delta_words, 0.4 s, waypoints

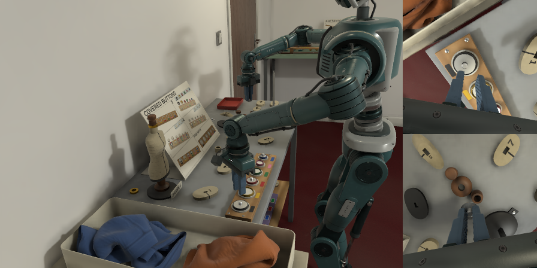R 203 544 1655, -1 100 1, 91 0 41, 11. L 74 581 881, 1 100 0, -45 0 89, 21. Base. Camera 661, -3 40 91, 100 8 0

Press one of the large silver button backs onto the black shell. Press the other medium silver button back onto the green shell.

R up 24 near 99 ccw 2 close 10 L right 9 up 16 away 32 tipaway 0 open 19
